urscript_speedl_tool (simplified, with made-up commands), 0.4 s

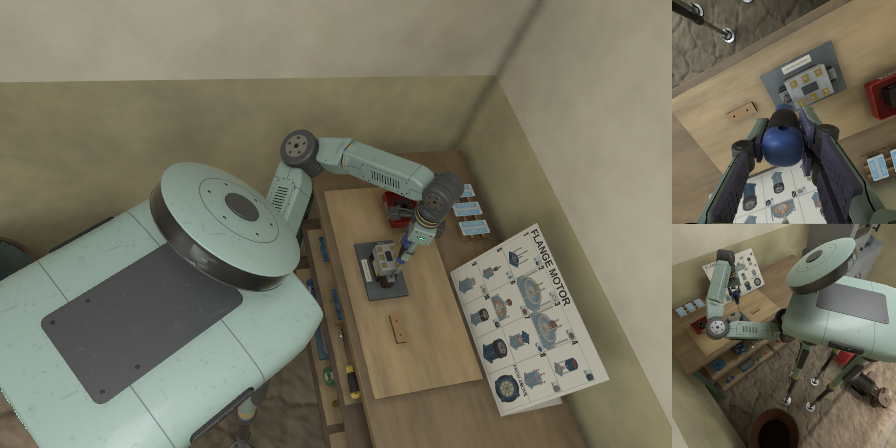R 393 1098 644, 0 100 0, 24 0 97, 31. Base. Camera 1341, 16 83 53, 98 -19 0

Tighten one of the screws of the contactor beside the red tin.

speedl(in_tool([-0.007, -0.004, -0.009, -0.01, 0.00, -1.64]), a=5)
rq_move(209)
set_base([0.000, 0.000, 0.000])
